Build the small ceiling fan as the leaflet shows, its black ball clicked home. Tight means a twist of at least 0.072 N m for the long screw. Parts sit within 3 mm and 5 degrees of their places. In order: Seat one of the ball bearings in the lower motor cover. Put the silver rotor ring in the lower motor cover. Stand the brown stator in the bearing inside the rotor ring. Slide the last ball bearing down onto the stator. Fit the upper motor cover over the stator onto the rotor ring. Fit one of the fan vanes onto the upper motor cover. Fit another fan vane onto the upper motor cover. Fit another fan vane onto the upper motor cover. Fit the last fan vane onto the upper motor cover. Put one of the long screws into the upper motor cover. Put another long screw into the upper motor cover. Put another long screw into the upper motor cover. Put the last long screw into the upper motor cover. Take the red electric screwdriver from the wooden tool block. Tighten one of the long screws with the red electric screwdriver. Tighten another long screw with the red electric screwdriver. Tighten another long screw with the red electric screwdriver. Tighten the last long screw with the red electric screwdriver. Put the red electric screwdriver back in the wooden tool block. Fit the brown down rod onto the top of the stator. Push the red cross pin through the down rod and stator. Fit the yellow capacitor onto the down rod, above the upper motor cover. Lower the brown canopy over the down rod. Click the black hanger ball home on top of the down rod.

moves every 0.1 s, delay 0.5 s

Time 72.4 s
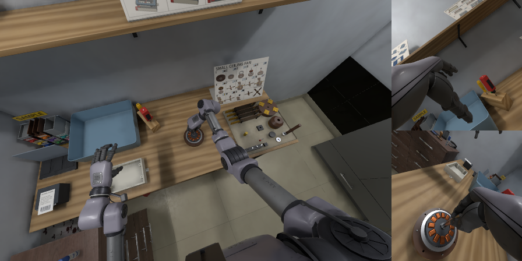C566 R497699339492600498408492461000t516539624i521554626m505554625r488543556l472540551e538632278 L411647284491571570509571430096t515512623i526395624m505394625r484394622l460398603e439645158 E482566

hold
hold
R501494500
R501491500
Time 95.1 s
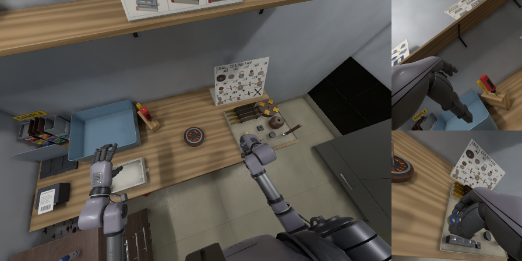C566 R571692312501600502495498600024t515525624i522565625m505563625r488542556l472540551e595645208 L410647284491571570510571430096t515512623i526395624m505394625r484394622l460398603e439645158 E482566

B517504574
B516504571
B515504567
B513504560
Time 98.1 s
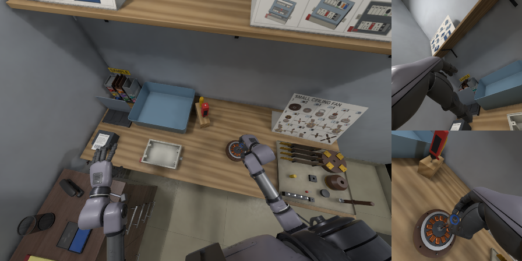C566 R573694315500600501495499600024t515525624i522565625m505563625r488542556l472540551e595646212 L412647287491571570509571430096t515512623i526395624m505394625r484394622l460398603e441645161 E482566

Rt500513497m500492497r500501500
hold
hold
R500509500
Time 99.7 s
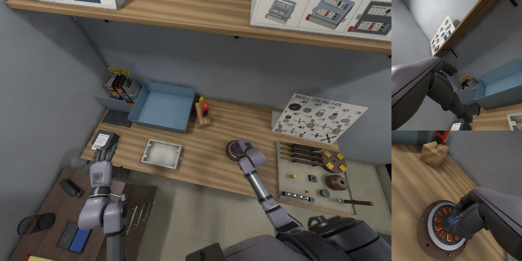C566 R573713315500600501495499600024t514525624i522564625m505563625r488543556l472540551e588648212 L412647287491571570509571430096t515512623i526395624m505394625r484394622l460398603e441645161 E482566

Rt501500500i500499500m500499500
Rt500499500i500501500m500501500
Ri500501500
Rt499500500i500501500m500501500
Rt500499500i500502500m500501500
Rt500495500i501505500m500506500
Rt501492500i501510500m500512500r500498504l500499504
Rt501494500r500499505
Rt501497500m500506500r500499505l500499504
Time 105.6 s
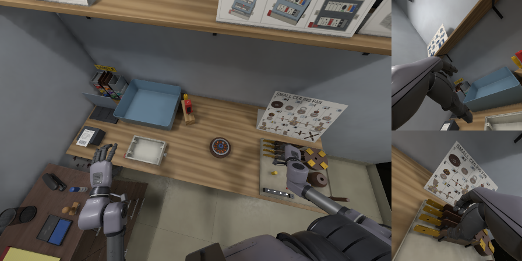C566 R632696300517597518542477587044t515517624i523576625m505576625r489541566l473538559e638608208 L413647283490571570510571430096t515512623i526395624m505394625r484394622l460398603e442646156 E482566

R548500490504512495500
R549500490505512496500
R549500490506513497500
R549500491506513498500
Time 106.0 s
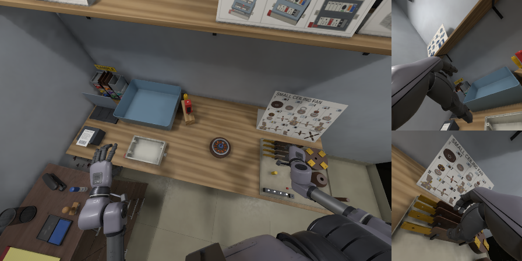C566 R641696298522596517545475586049t515515624i523579625m505579625r489541566l473538559e641604210 L413647283491571570510571430096t515512623i526395624m505394625r484394622l460398603e442646156 E482566

R548500491506512499500
R546501491508513499500
R540505491509513500500
R527520494507510500500
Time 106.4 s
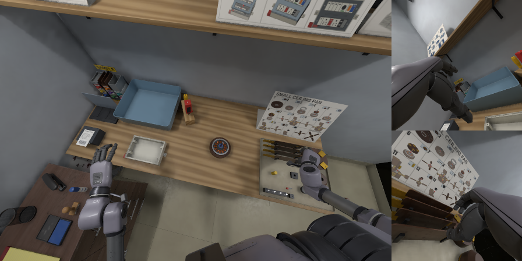C566 R662696294531593518557467575050t515514624i523579625m505579625r489541566l473538559e643600213 L413647283491571570510571430096t515512623i526395624m505394625r484394622l460398603e442646156 E482566

R515534497504506500500
R504535498
R500526499
R499513500
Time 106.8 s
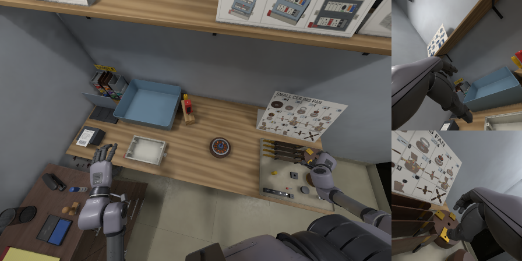C566 R683696290536591521569459559050t515514624i523579625m505579625r489541566l473538559e642602213 L413647283491571570510571430096t515512623i526395624m505394625r484394622l460398603e442646156 E482566

hold
R500501500
hold
hold
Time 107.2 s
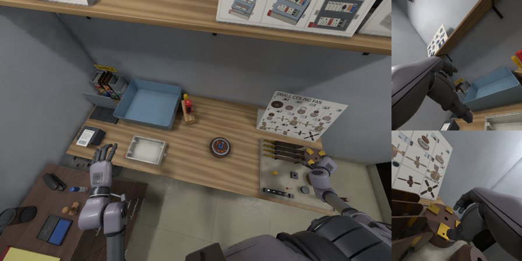C566 R691708288538589523575455549050t515514624i523579625m505579625r489541566l473538559e633618214 L413647283490571570510571430096t515512623i526395624m505394625r484394622l460398603e442646156 E482566

R500509500
R500518500
R499521500
R499518500
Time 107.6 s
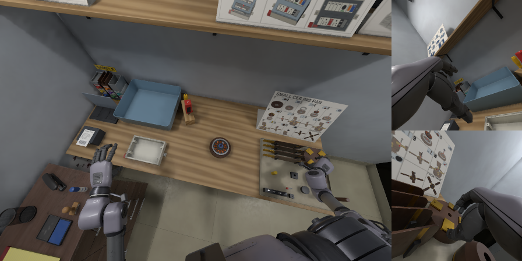C566 R691711288538589523575455549050t515514624i523579625m505579625r489541566l473538559e630622215 L413647283490571570510571430096t515512623i526395624m505394625r484394622l460398603e442646156 E482566

R500511499499501500500
hold
hold
hold
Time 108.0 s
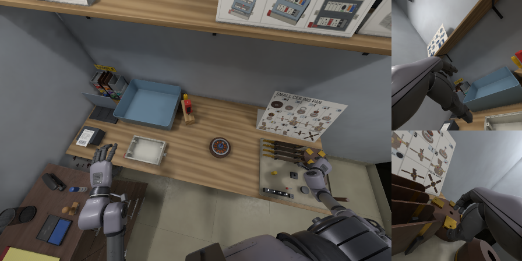C566 R691715289538589523575455549050t515514624i523579625m505579625r489541566l473538559e628625217 L413647283490571570510571430096t515512623i526395624m505394625r484394622l460398603e442646156 E482566

Rt500503500i500498500m500498500
Rt500506500i500495500m500495500
Rm500495500
Rt500505500i500495500m500495500
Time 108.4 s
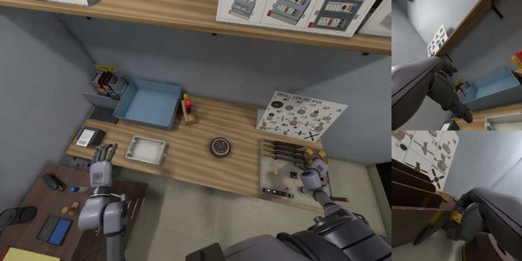C566 R691720288539590522575456549050t515514624i523579625m505579625r489541566l473538559e624629221 L413647283490571570510571430096t515512623i526395624m505394625r484394622l460398603e442646156 E482566

Rt501500500i500500499m500499500
Rt501514497i499493499m500493498r500500499l500500499
Rt503529492i499486497m500486496r500500497l500500497
Rt504540485i498479495m500481493
Rt504538486m500481493r500500497
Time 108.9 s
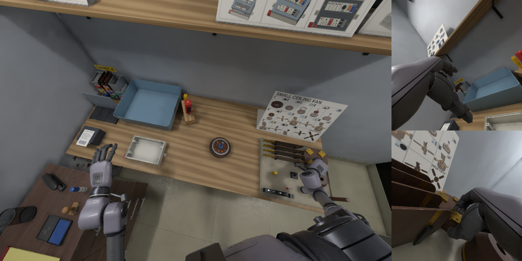C566 R691720288539590522575456549042t515519624i523575625m505575625r489541566l473538559e624629221 L413647283490571570510571430096t515512623i526395624m505394625r484394622l460398603e442646156 E482566

Rt504538485i498478494m500479492r500500497l500500498
Rl500500498
Rr500500497l500500498
Rl500501498
R500499500r500501497l500501498
R500494500
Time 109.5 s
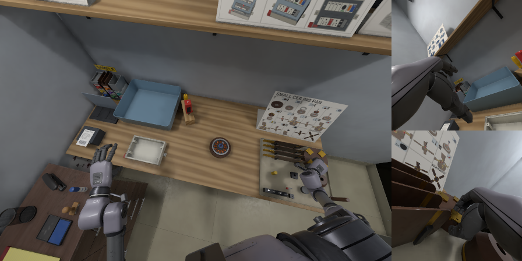C566 R691720288538590522575456549036t514523624i523574625m505574625r489541562l473538556e624629221 L413647283490571570510571430096t515512623i526395624m505394625r484394622l460398603e442646156 E482566

R501487500r500501498l500501498
R501484501
R501485501t506537485r500501498
R500490501
hold
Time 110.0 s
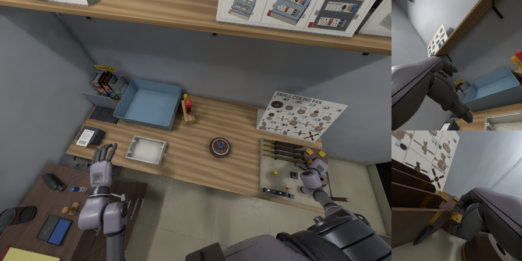C566 R691720288538590522576456549036t514523624i523573625m505574625r488541558l473539553e624629221 L413647283490571570510571430096t515512623i526395624m505394625r484394622l460398603e442646156 E482566

hold
R500499500
R500497500501500499500
R500488500
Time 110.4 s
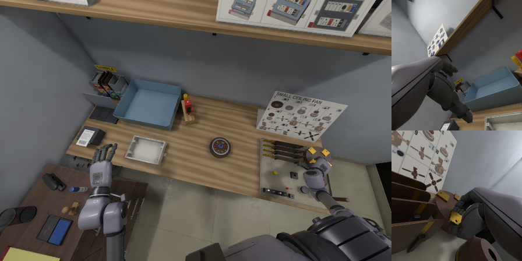C566 R691714288538590522575456549034t513523624i523572625m505573625r488542556l472539551e628625217 L413647283490571570510571430096t515512623i526395624m505394625r484394622l460398603e442646156 E482566

R501476502
R502466509499500498500t507537485l500501499
R501462517497501496500
R500460528494502495500
R501461535493503494500
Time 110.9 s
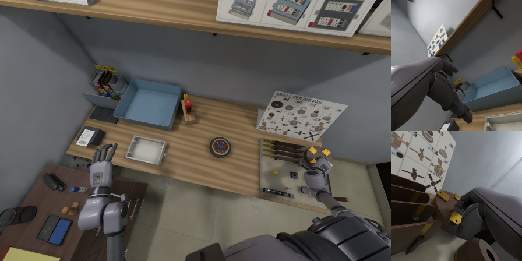C566 R691713288538590522575456549034t513523624i523572625m505573625r488543555l472539551e629624216 L413647283490571570510571430096t515512623i526395624m505394625r484394622l460398603e442646156 E482566

R502460539492503493500
R501460538492503493500
R499460539492503493500
R496460540492502493500
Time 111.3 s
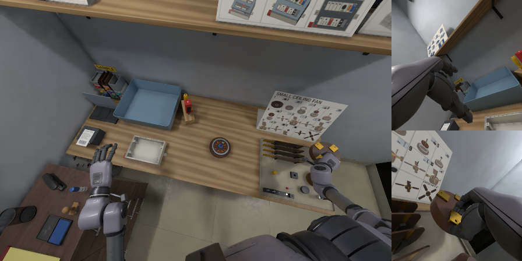C566 R691699293541589519574455549034t515523624i523572625m505572625r488543555l472540551e637613215 L413647283491571570510571430096t515512623i526395624m505394625r484394622l460398603e442646156 E482566

R488464539492500495500
R478469536492498497500
R466480529494496500500
R455490521496493502500
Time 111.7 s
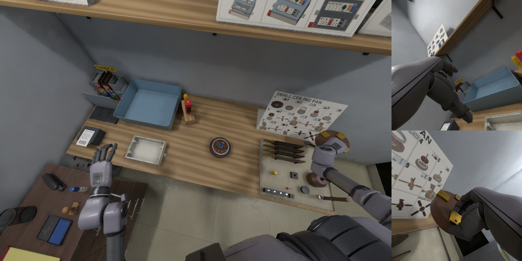C566 R692682309549587506573455552034t515523624i523572625m505572625r488543555l472540550e642603225 L413647283490571570510571430096t515512623i526395624m505394625r484394622l460398603e442646156 E482566

R449498512498492504500
R449502506500492504500
R448505501502492505500
R448507497503493505500
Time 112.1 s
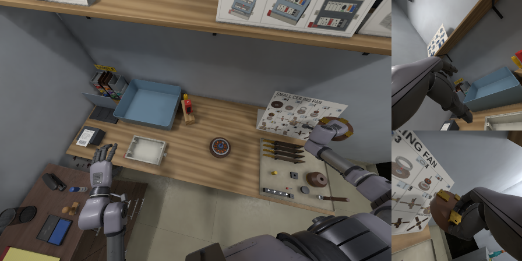C566 R685668324553584496570459558034t515523624i523572625m505572625r488543555l472540550e642602236 L413647283490571570510571430096t515512623i526395624m505394625r484394622l460398603e442646156 E482566

R449508493502492505500
R448508490502489506500
R451507487501487507500
R453507485500485508500
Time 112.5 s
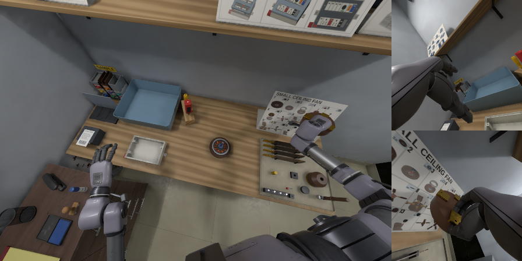C566 R663667329548588499566464567034t515523624i523572625m505572625r488543555l472540550e639608236 L413647283490571570510571430096t515512623i526395624m505394625r484394622l460398603e442646156 E482566

R454507483499484508500
R456507483498483507500
R458506483498483507500
R460505484499483507500
